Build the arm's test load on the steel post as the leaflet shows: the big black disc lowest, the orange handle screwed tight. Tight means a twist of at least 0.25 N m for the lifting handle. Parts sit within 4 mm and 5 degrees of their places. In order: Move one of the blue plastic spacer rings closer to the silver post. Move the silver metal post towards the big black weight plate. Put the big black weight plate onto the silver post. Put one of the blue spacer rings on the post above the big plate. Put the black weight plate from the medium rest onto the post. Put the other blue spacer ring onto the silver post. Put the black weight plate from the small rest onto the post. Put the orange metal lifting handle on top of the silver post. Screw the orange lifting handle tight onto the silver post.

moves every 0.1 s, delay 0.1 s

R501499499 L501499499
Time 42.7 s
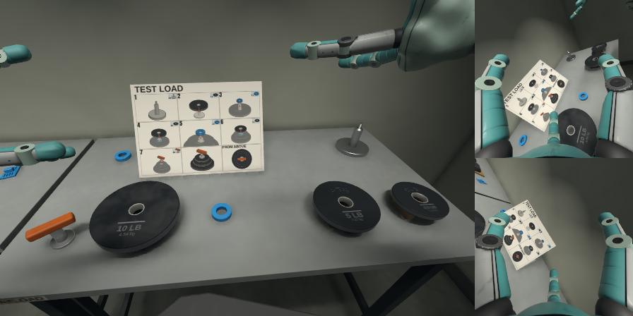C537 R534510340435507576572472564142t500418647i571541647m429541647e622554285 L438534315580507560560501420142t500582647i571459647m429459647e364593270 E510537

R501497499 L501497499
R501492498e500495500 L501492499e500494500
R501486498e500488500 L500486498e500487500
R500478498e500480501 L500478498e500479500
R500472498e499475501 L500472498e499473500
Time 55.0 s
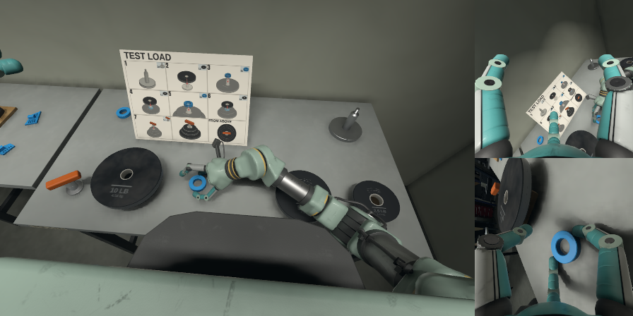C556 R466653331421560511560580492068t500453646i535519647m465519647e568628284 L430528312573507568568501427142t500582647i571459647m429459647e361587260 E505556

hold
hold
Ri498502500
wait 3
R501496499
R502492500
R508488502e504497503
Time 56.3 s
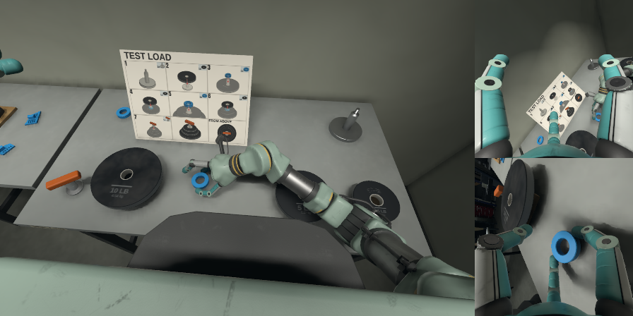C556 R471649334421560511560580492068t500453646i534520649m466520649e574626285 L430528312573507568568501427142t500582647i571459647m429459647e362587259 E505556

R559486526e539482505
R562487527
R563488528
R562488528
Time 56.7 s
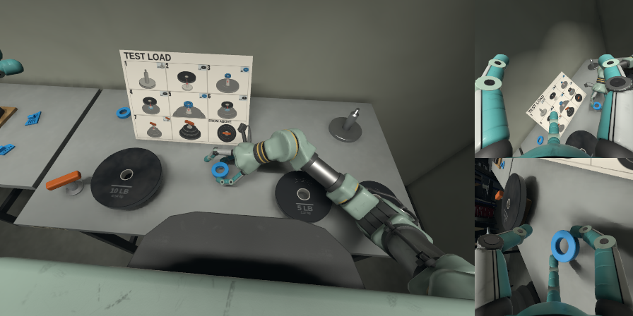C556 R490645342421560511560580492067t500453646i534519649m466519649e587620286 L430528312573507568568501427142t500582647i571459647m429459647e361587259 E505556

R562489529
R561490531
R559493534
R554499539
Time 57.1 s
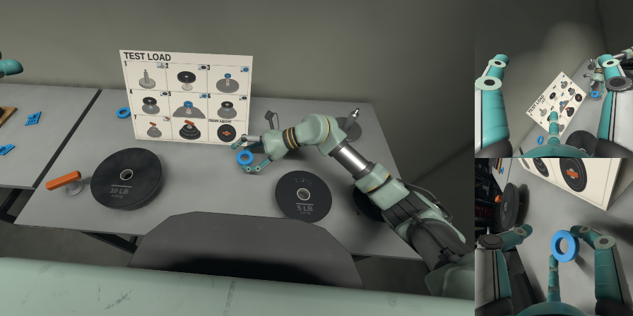C556 R510642352421560511559580492067t500453646i534519649m466519649e597612288 L430528312573507568568501427142t500582647i571459647m429459647e361587259 E505556

R548505542
R540513542
R531517539
R522520531
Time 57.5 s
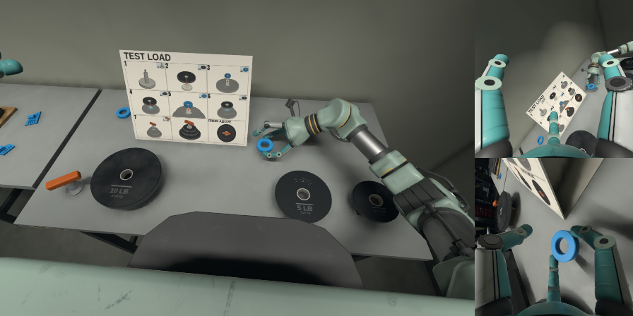C556 R524643364421560510559580492067t500453646i534519649m466519649e597608292 L430528312573507568568501427142t500582647i571459647m429459647e361587259 E505556

R514519522
R508517512501500499500
R504514504
R502510500
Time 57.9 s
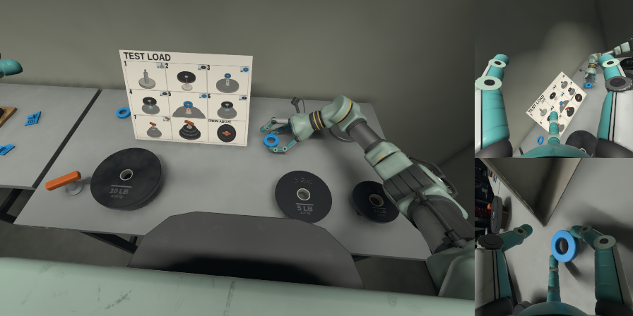C556 R530650372421560510559580492067t500453646i534519649m466519649e592605298 L430528311573507568568501427142t500582647i571459647m429459647e361588259 E505556

R501507499
hold
hold
R501500499
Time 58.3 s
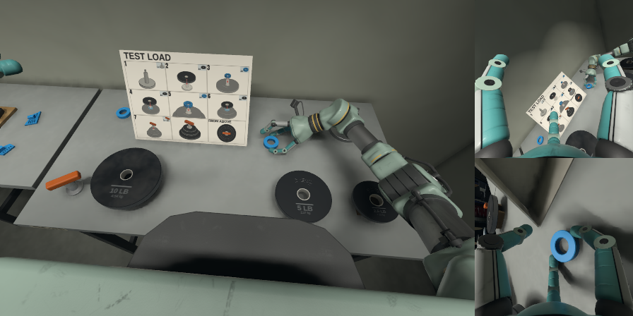C556 R530653373421560510560580492066t500453646i534518649m466518649e591606298 L430528311573507568568501427142t500582647i571459647m429459647e361588259 E505556

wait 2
Ri495500499m505500499
R500498499i498500500m502500500
R500497499t500499500i501501500m499501500
R500496499t500497500i502502500m498502500
R501495498t500496500i503502500m497502500
R501493498t500495500i504502499m496502499
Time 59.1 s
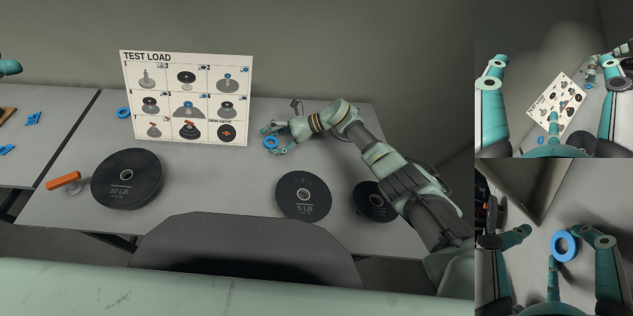C556 R530653373421560510560580492071t500451646i536519649m464519649e591605298 L430528311573507568568501427142t500582647i571459647m429459647e361587259 E505556

R501492498t500489500i513508498m487509498
R501491499t500483500i518511497m482512497
R501490499t500478500i521514498m479514498e499500501
R501488499t500482501i518511499m482511499
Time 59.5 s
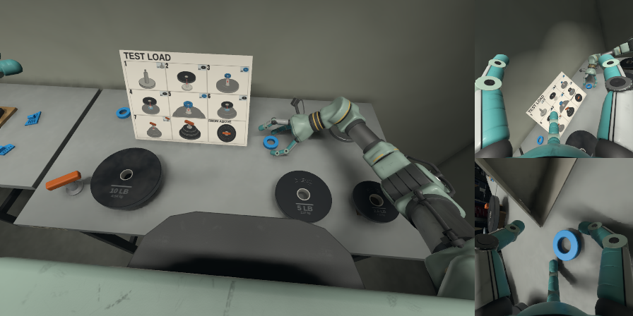C556 R530650373421560511560580492109t500433647i553530647m447530647e592605298 L430528311573507568568501427142t500582647i571459647m429459647e361587259 E505556

R500486499t500493500i511507499m489507499
R500485499t500498499
R501488499t500502499m499501499
Rt500502500
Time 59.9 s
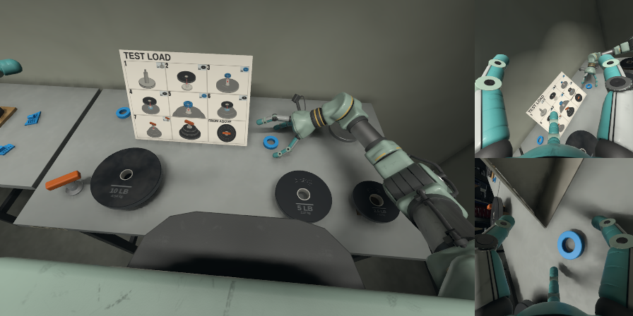C556 R530646373421560511560580492131t500425646i563536646m436537647e593604298 L430528311573507568568501427142t500582647i571459647m429459647e361587259 E505556

hold
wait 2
R509496494499503499500t500508500i492496500m508495500 L498507500497500500500t500492500i493504500m507504500
R519493488498506497500t500511500i489494500m511493500 L494517502493500500500t500488500i489506500m511506500
R533489480497511495500t500510499i489494500m511494500 L488530504487499499500t500489500i490506500m510506500
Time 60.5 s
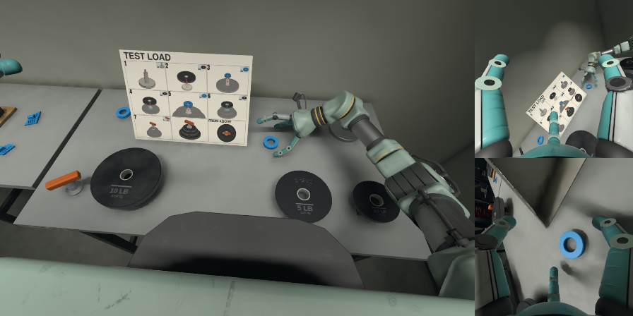C556 R531645372421561511560579491121t500431647i560534646m441534646e596604296 L430529312573508568568500427139t500577647i567461647m433461647e362589259 E505556

R544485474496514493500t500507500i489494500m511494500 L484541506482499499500t500491500i491505500m509505500
R553482472495516492500t500504500i489494500m511494500 L480550508478499499500t500494500i490506500m510506500
R560481475494518491500t500504500i495497500m505497500 L478555509476499499500t500495500i490506500m510506500
R563480482494519490500t500506500i495497500m505497500 L476558510475499498500t500495500i491505500m509505500
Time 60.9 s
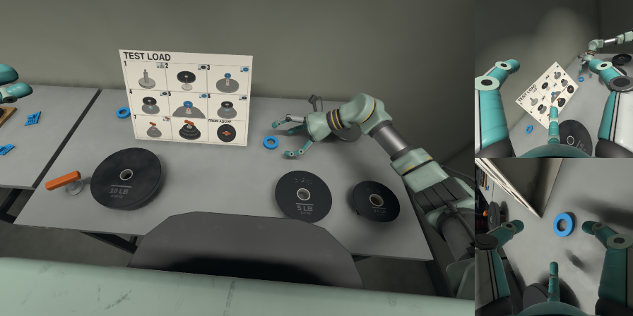C556 R543642366428567519564575480097t500440647i548528646m452528646e607603287 L425541314573518566568487428115t500566647i556468647m444468647e364594255 E505556

R566480490493520489500t500508500i497498500e535478475 L475559511475498498500t500493500i491505500m509505500
R567479498494520489500t500499500i496498500m504498500 L475559511474498498500t500492500i496502500m504502500
R567478504493520489500t500508499i485491498m515491498 L475559512474498499500t500492500i496502500m504502500
R567479510494520490500t500503500i499499500m501500500 L475559511474499499500t500492500i497502500
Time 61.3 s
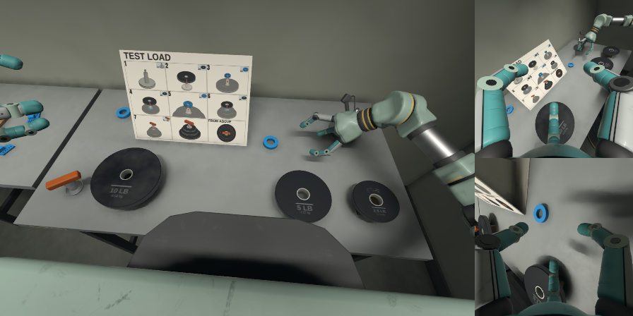C556 R567635362444577529565563458085t500445647i542525646m458525646e622594277 L416563318573536558569463437093t500557647i546473647m454473647e366600244 E505556

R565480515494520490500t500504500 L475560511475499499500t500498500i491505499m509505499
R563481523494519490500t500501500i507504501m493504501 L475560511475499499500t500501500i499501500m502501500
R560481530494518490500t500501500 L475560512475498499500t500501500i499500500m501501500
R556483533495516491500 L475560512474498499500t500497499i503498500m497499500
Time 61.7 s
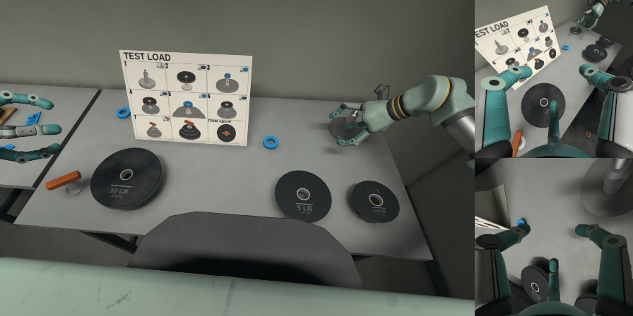C556 R589629368460585534560553440081t500450646i542524647m459524646e625585279 L408584322573550546568446451083t500554647i541476647m459476647e364597240 E505556

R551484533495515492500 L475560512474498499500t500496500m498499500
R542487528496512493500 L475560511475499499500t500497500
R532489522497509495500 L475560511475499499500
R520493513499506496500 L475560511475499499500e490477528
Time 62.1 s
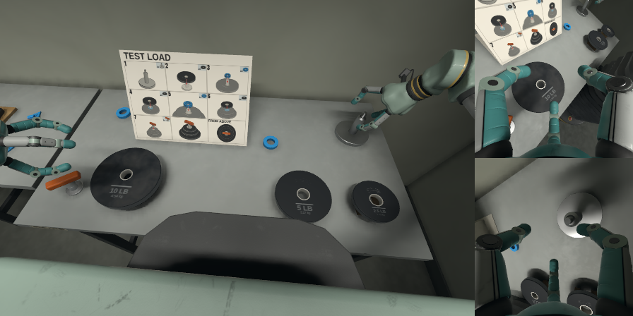C556 R606625378473590535553544427082t500451646i542524647m458525647e622578288 L399605326574560531568433469084t500550647i543475647m457475647e361590242 E505556

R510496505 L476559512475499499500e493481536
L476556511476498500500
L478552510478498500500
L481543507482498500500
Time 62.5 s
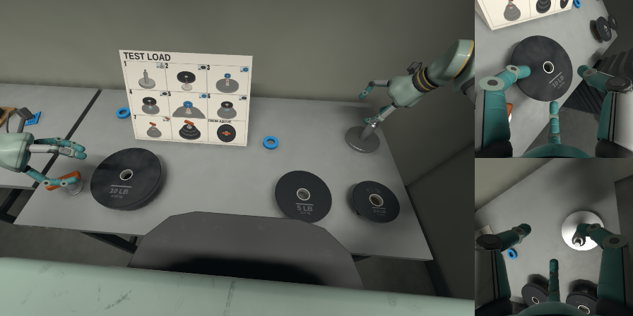C556 R610624380476591535551542425082t500451646i542524647m458525647e621577289 L393622330574565515567427488084t500550647i543475646m457475647e359586251 E505556

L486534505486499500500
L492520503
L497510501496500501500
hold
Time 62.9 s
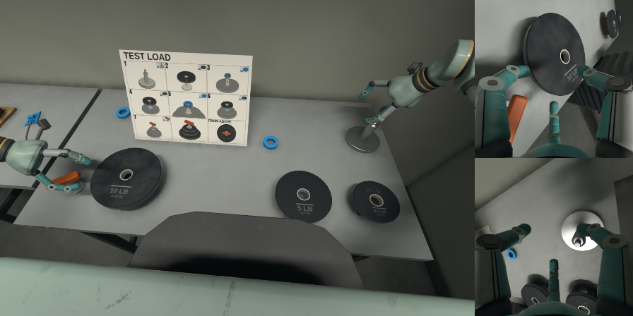C556 R610624380476591535551542425082t500451646i542524647m458525647e621577289 L387635332574567504567425502084t500550647i543475646m457475647e361585262 E505556

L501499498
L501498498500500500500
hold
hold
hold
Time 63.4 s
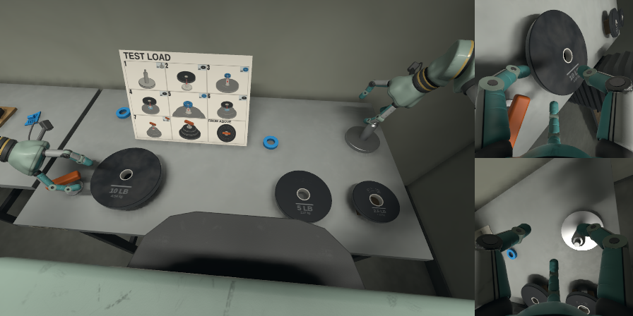C556 R610624380476591535551542425082t500451646i542524647m458525647e621577289 L387636332574567503567426503084t500550647i543475646m457475647e361585262 E505556

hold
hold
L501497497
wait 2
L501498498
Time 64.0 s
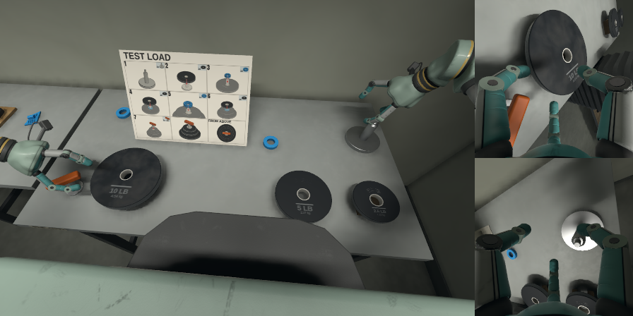C556 R610624380476591535551542425082t500451646i542524647m458525647e621577289 L387636332574567503567426503084t500550647i543475646m457475647e361585262 E505556

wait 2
R507499493500498500500
R515499487500495500500
R525499479500492500500
R529499474500491500500
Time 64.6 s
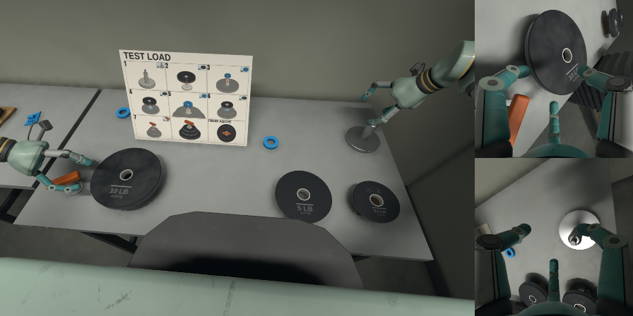C556 R613624377475591534554542427082t500451646i542524647m458525647e623576286 L387636331574567503567426503084t500550647i543475646m457475647e361585262 E505556

R529499474500491500500
R525499477500492501500
R517499485
R509499492500497500500
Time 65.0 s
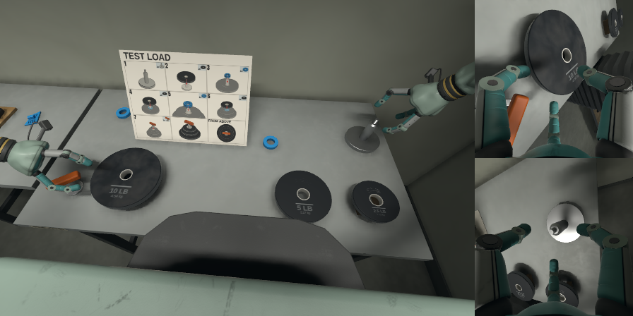C556 R622624370471591532561543433082t500451646i542524647m458525647e627575281 L387635332574567503567426503084t500550647i543475646m457475647e361585262 E505556

hold
hold
R500498499500500500500
hold
R500500499t500505500i496498500m504497500
